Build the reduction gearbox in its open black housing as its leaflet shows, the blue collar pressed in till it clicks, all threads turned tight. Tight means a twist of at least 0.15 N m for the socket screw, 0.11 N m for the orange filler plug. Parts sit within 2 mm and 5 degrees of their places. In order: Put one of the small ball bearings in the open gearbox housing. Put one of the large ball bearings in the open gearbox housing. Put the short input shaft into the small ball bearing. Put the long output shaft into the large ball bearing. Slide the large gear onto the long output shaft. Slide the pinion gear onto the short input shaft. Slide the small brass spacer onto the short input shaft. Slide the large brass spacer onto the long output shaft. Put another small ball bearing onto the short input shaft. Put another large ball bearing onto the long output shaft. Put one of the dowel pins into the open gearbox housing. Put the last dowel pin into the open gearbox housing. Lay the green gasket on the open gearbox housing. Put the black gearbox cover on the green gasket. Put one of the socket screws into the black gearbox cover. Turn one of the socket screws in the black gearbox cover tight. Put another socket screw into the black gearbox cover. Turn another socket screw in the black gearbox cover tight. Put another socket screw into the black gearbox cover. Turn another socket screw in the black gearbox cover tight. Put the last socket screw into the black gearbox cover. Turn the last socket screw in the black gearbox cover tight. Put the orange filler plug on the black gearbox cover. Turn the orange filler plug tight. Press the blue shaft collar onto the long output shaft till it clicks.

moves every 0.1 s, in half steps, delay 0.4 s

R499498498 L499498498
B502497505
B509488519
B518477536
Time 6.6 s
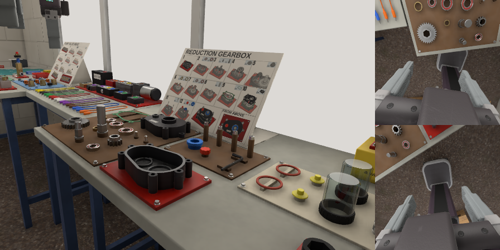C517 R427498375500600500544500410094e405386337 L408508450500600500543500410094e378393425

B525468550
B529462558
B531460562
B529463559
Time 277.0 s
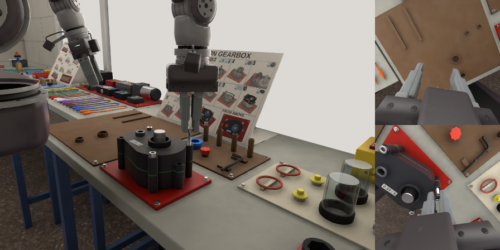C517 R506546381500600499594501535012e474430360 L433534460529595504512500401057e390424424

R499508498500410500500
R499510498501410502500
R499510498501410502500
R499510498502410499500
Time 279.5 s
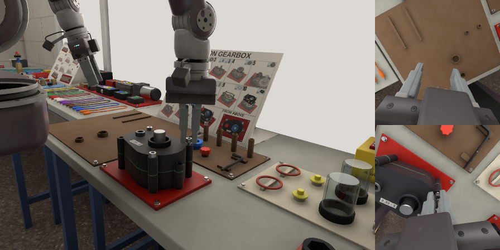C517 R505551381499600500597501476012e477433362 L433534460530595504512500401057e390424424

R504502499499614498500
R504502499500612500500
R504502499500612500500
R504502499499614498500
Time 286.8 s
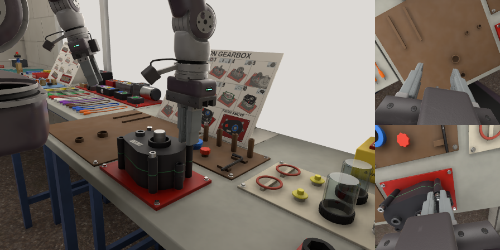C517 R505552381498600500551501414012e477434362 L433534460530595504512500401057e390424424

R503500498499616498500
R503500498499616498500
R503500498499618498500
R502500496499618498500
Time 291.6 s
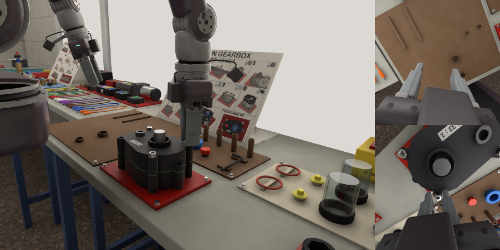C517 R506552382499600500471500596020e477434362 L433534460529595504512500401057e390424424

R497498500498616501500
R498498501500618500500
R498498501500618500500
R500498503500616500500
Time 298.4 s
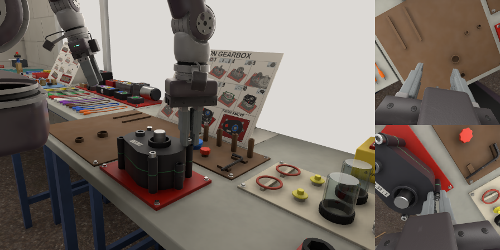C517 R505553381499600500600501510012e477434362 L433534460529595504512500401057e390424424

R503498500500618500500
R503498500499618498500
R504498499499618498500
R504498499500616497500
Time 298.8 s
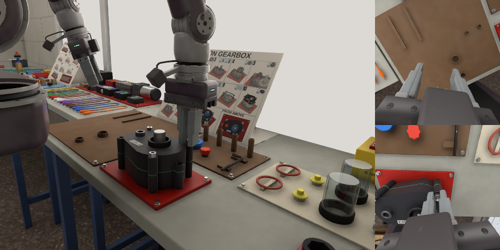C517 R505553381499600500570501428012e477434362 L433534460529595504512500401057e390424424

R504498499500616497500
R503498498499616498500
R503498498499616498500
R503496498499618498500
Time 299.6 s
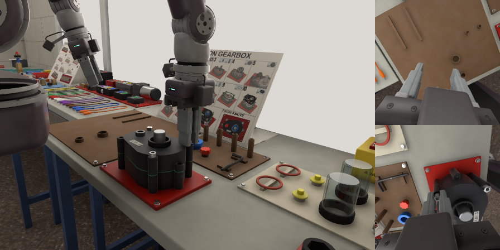C517 R505553382499600500415499448012e477434362 L433534460529595504512500401057e390424424

R500496497500608500500
R499496496497568500500
hold
hold
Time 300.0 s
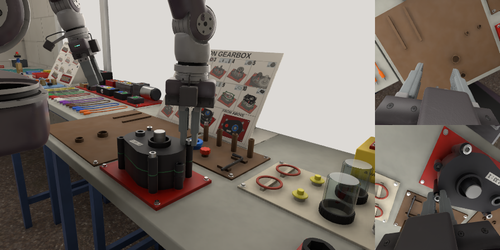C517 R505553382499600500406499534012e477434362 L433534460529595504512500401057e390424424

R499496496500500500500
hold
hold
R499498498500500500500
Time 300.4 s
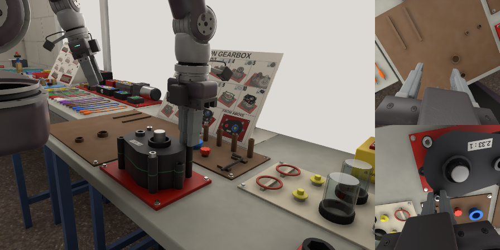C517 R505553382499600500428499569012e477434362 L433534460529595504512500401057e390424424

hold
hold
hold
R499498496500448500510
R499496496502398499509
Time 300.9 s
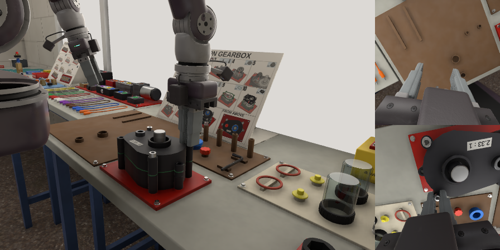C517 R505553382499600500429499570012e478434362 L433534460529595504512500401057e390424424

R499496498502382499500
R499498498500382500500
R499500498500384500500
R497498500500384500500
R497498500500382500500
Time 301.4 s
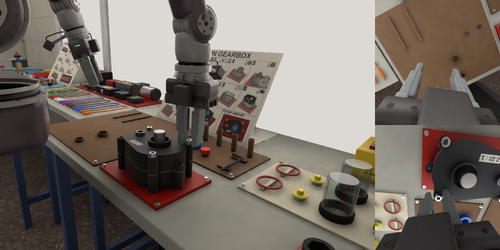C517 R506552381499600500404499528021e477434362 L433534460529595504512500401057e390424424

R499498498501382502500
R499498498501382502500
R499498498502384499500
R499500498502384499500
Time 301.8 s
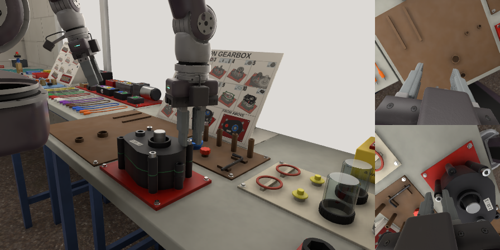C517 R506552382499600500418499442021e477434362 L433534460529595504512500401057e390424424

R496500498500382500500
R497498500500382500500
R499498498500382500500
R499498498500382500500
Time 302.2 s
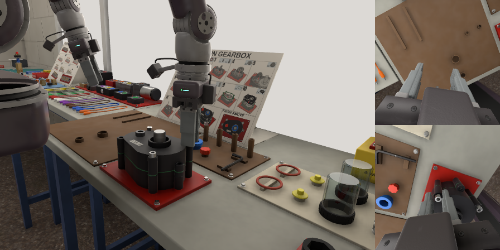C517 R506552382499600500494500400021e477434362 L433534460529595504512500401057e390424424

R499498498500384500500
R499498498502384499500
R499498498503382500500
R499498498500384500500
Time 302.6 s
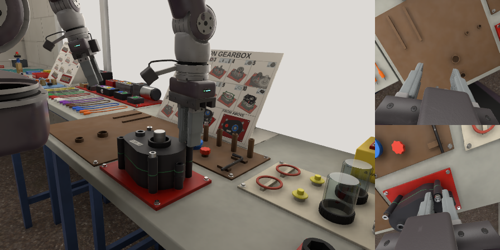C517 R506553381499600500575501434021e477434362 L433534460529595504512500401057e390424424

R499498498500384500500
R497498500500382500500
R499498498502382499500
R499498498502384499500
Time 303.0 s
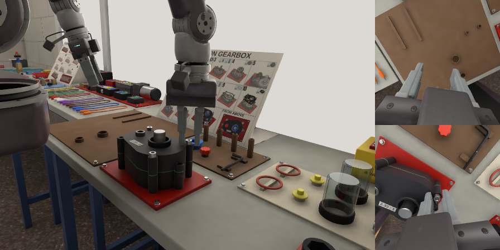C517 R506552381499600501599501517021e477434362 L433534460529595504512500401057e390424424

R499498498502384499500
R499498498500382500500
R499498498500392500500
R497498500502432499500
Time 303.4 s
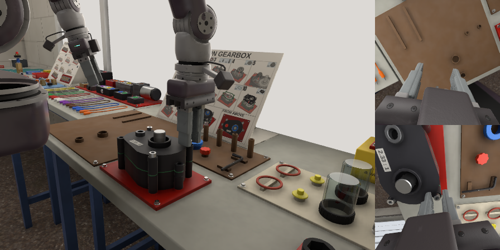C517 R506552381499600500548500588021e477434362 L433534460529595504512500401057e390424424

hold
hold
hold
R499500498500546500479
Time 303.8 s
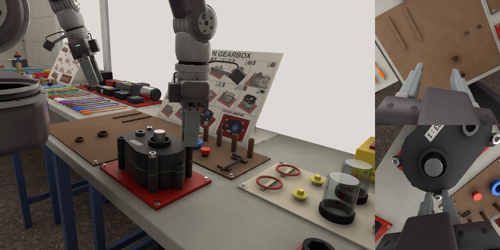C517 R506552381499600500469500595021e477434362 L433534460529595504512500401057e390424424

R499500498500592500500
R499498498498608501500
R499498498498610501500
R499498498500610500500
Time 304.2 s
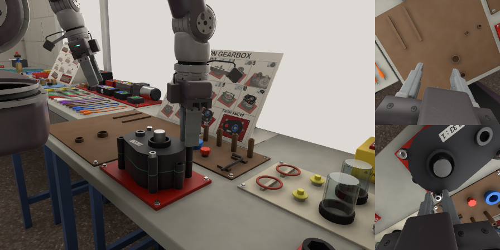C517 R505552381499600500469499595020e477434362 L433534460529595504512500401057e390424424

R500498500499610498500
R500498500499608498500
R500498500500608500500
R500498500500610500500
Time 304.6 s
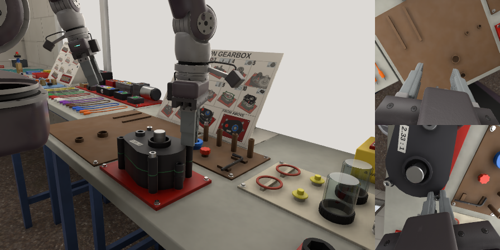C517 R505553381499600500549500587012e477434362 L433534460529595504512500401057e390424424

R500498500500608500500
R500498500500608500500
R502498499500610500500
R503498500500608500500
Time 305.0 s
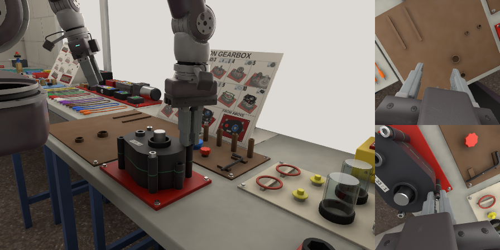C517 R505553381499600500597501522012e477434362 L433534460529595504512500401057e390424424

R503498500500608500500
R503498500500608500500
R503498500500610500500
R502498499499610498500
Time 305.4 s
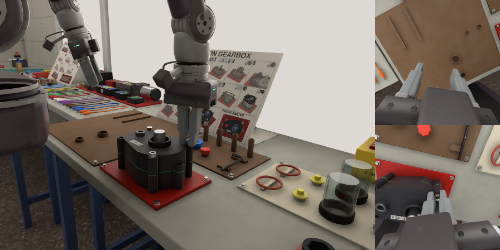C517 R505553381499600500582501443012e477434362 L433534460530595504512500401057e390424424

R502498499499610498500
R503498498499608498500
R503498498500608500500
R503498498499608498500
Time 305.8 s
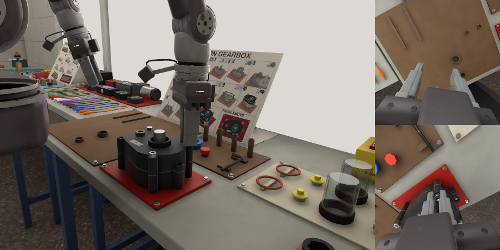C517 R505553381498600500513500401012e477434362 L433534460530595504512500401057e390424424

R503498498499608498500
R503496498499608498500
R502496496499608498500
R502496496499610498500
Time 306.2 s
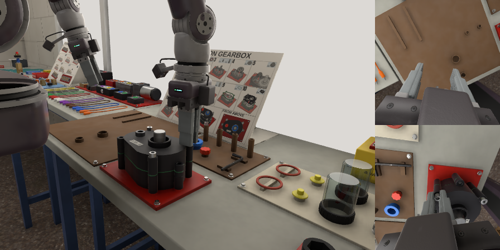C517 R505553382498600500435499424012e477434362 L433534460530595504512500401057e390424424

R500496497499610498500
R500496497500608500500
R500496497500600500500
R500496497499562498500
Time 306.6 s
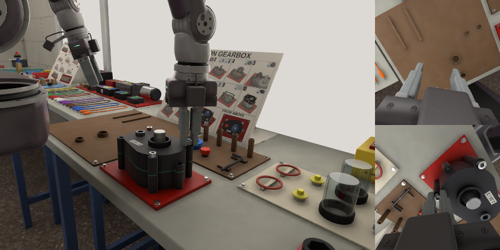C517 R505553382499600500400499497012e477434362 L433534460529595504512500401057e390424424

R500496497499522498500
hold
R500496497500500500500
hold
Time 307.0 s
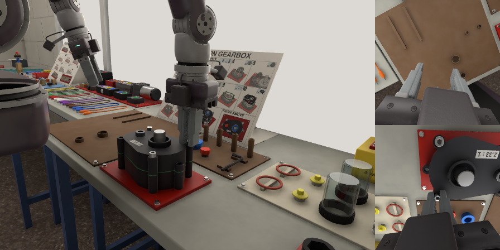C517 R505553382499600501425499566012e477434362 L433534460529595504512500401057e390424424

hold
R500496497500452500510
R500496497500406500509
R498498497500392500500
R497500500500390500500
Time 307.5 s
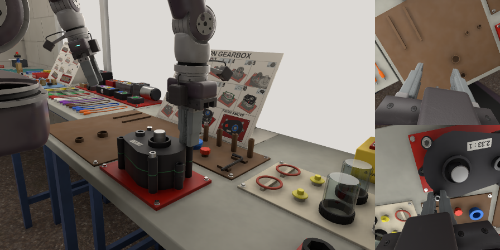C517 R505553382499600500429499570012e477434362 L433534460529595504512500401057e390424424

R497500500500390500500
R499498498502392499500
R499498498503392500500
R498498497501390502500
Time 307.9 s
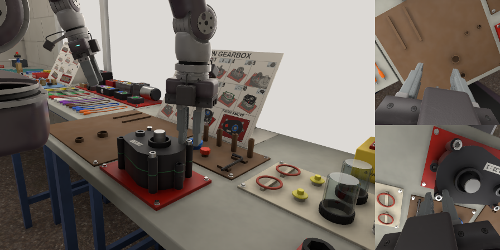C517 R506552381499600500401499511021e477434362 L433534460529595504512500401057e390424424

R499498498500392500500
R499498498500392500500
R497498500500390500500
R497498500502392499500
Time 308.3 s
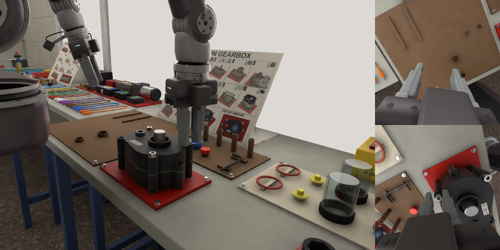C517 R506553381499600500425499434021e477434362 L433534460529595504512500401057e390424424

R499498498502392499500
R499500498500392500500
R499500498500390500500
R499498498500392500500
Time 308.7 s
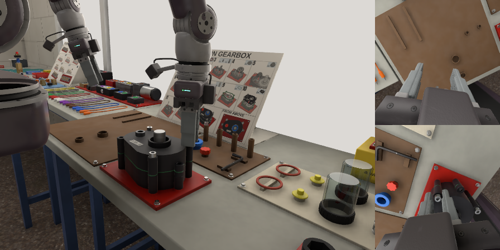C517 R506552382499600500499500400021e477434362 L433534460529595504512500401057e390424424

R499498498500392500500
R497498500502390499500
R497498500502390499500
R499498498500390500500
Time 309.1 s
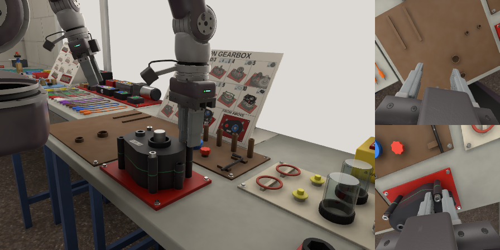C517 R506553381499600500573501432021e477434362 L433534460529595504512500401057e390424424

R499498498500392500500
R499498498500392500500
R499498498502390499500
R499498498502392499500
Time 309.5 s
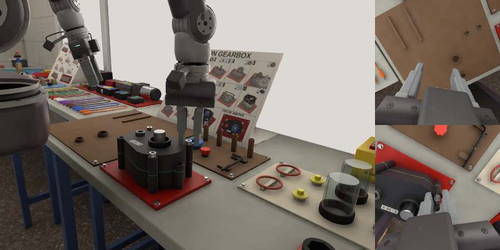C517 R505553382499600500600501509021e477434362 L433534460529595504512500401057e390424424

R499498498500392500500
R499498498500392500500
R499498498502390499500
R497498500502398499500
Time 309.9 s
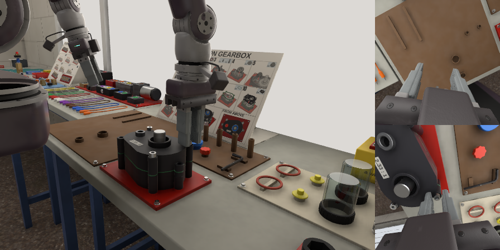C517 R506553381499600500561500579021e477434362 L433534460529595504512500401057e390424424

R497498500500438500500
R499498498500478500500
hold
hold
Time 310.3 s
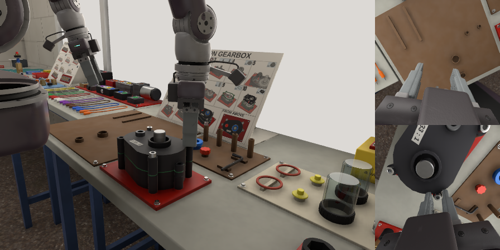C517 R506553381499600500483500598021e477434362 L433534460529595504512500401057e390424424

R499498498500548500479
R499498498500594500500
R497500500500608500500
R499500498500608500500
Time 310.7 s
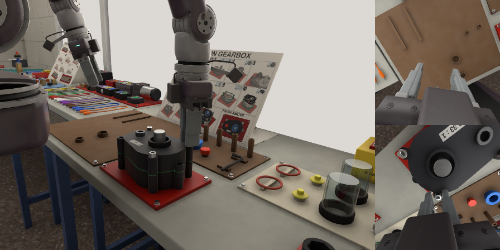C517 R506552381499600500465500594021e477434362 L433534460529595504512500401057e390424424

R499498498498608501500
R497498500498608501500
R498498501500608500500
R498498501500608500500
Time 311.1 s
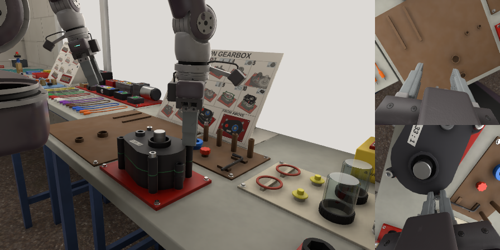C517 R506552381499600500530500595012e477434362 L433534460529595504512500401057e390424424

R500498500500610500500
R501498502500610500500
R501498502500608500500
R501498502500602500500
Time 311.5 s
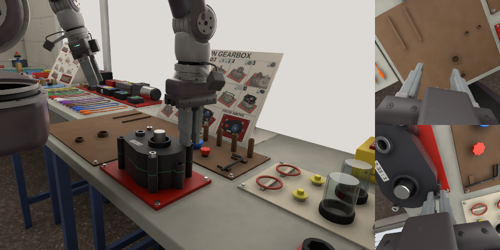C517 R505552381499600500591501542012e477434362 L433534460529595504512500401057e390424424

R501498502500578500500
R503498500500552500500
R503498500500538500500
R503498500499534498500
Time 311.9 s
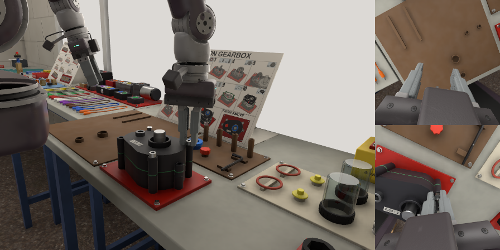C517 R505553381499600500592501462012e477434362 L433534460530595504512500401057e390424424

R503498500500534497500
R503498500502542499500
R503498500500568500500
R503498500499594498500
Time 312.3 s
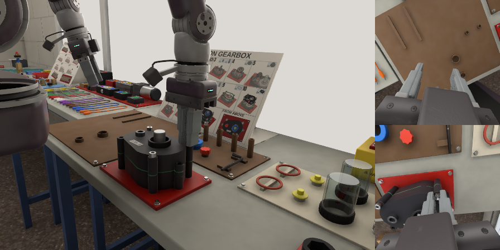C517 R505553381498600500570501428012e477434362 L433534460530595504512500401057e390424424

R504498499499606498500
R504498499499608498500
R504498499499608498500
R503498498500608497500
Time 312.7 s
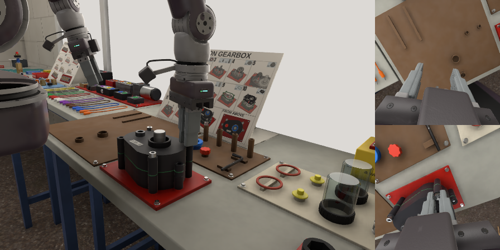C517 R505553381498600500533500405012e477434362 L433534460530595504512500401057e390424424

R503498498500608497500
R499498498500496500500
hold
hold
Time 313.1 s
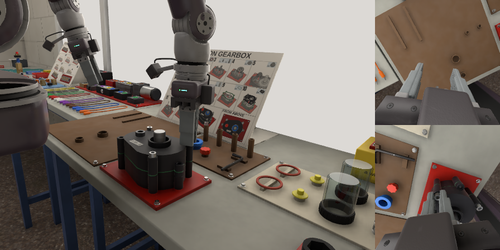C517 R505553382498600500452499412012e477434362 L433534460530595504512500401057e390424424

hold
hold
R497500500500450500510
R497500500501402502509
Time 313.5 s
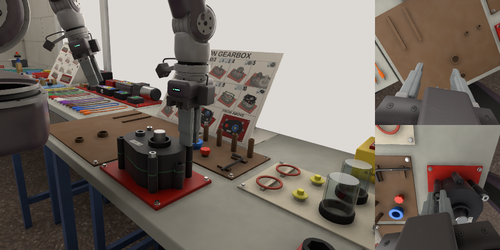C517 R505553381499600500445499416012e477434362 L433534460529596504512500401057e390424424

R499498498501386502500
R499498498502386499500
R499498498502384499500
R499498498500394500500
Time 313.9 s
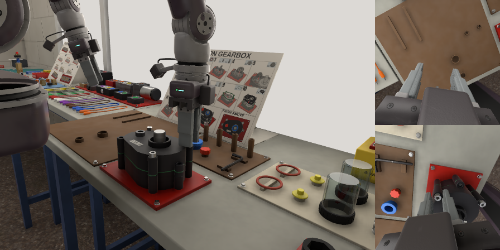C517 R505553382498600500479500402021e477434362 L433534460529595504512500401057e390424424

R499498498500434500500
R497498500500476500500
hold
hold
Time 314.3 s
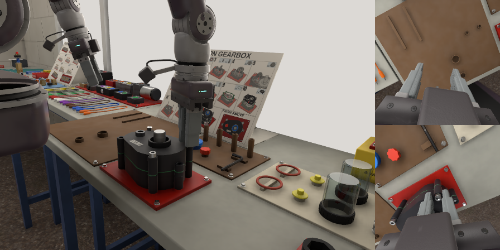C517 R505553382499600500560501420021e477434362 L433534460529595504512500401057e390424424

R499500498500544500479
R499500498500586500500
R497498500500600500500
R497498500500602500500
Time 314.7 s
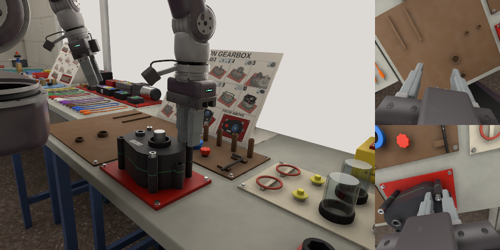C517 R505553382499600500568501427021e477434362 L433534460529595504512500401057e390424424

R497498500500602500500
R499498498500602500500
R499498498498600501500
R499498498498602501500
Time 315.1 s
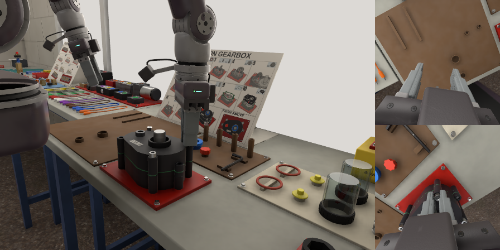C517 R505553381499600500504500400012e477434362 L433534460529595504512500401057e390424424

R499498498499602498500
R499498498499600498500
R497498500500600500500
R497498500500600500500
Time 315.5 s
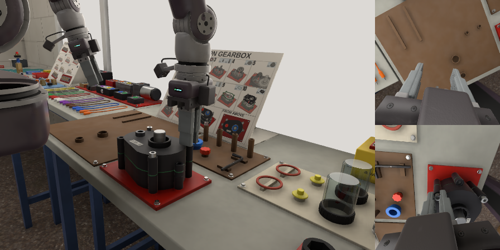C517 R505553382498600500433498426013e478434362 L433534460529595504512500401057e390424424

R499498498497602500500
R499498498497602500500
R497498500500602500500
R497498500500596500500
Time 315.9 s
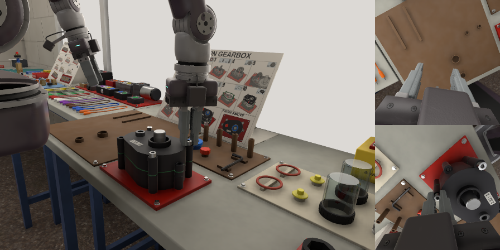C517 R505553382498600501400498492012e477434362 L433534460529595504512500401057e390424424

R498498497500560500500
hold
hold
hold
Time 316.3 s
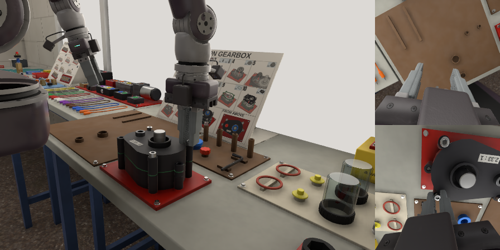C517 R505553382498600500422498563012e477434362 L433534460529596504512500401057e390424424

R497498500500500500510
hold
hold
hold
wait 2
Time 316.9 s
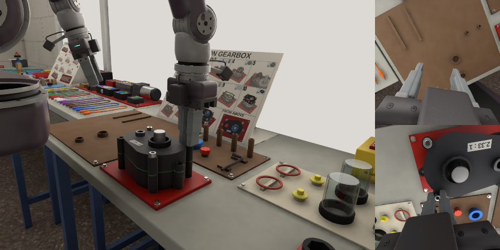C517 R505553382498600501428498569012e477434362 L433534460529596504512500401057e390424424

hold
hold
R499486498500494500500
R500472500500482500500
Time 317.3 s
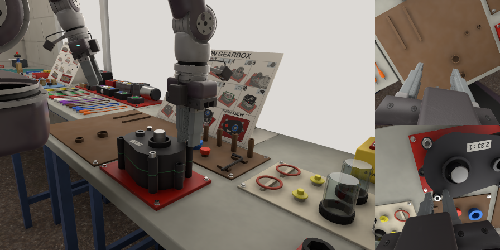C517 R505553382498600501428498569022e477434362 L433534460529595504512500401057e390424424

R502468513500462500500
R504472527498442501506
R508482536498432501500
R510492542500432500500
R510498545500434500500
